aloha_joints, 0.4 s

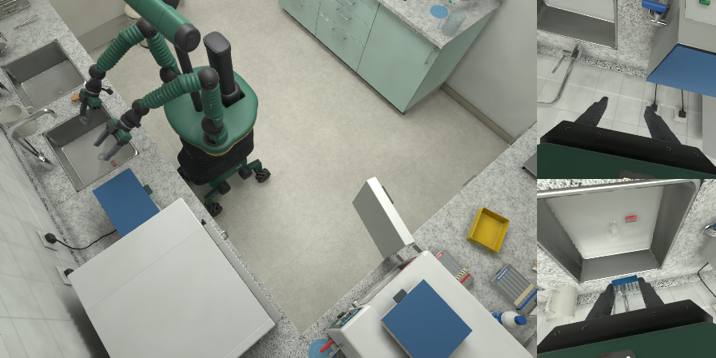R joints -23 -4 -31 122 28 22 -38, 542 -215 334, 68 11 -73, -13 99 3, 49. L joints -9 -13 12 123 -67 20 78, 545 89 454, 90 0 -44, 0 100 0, 77. Torso joints 554. Base. Camera 413 1095 1766, -25 -32 -92, -79 62 0
[-0.165, -0.222, 0.211, 2.140, -1.165, 0.341, 1.356, 0.70, -0.410, -0.061, -0.540, 2.127, 0.489, 0.378, -0.658, 0.45, 0.554, 0.000, 0.000, 0.000]

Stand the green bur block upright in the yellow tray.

[-0.165, -0.220, 0.209, 2.138, -1.163, 0.341, 1.353, 0.70, -0.595, -0.178, -0.793, 2.177, 0.961, 0.440, -1.360, 0.36, 0.554, 0.000, 0.000, 0.000]
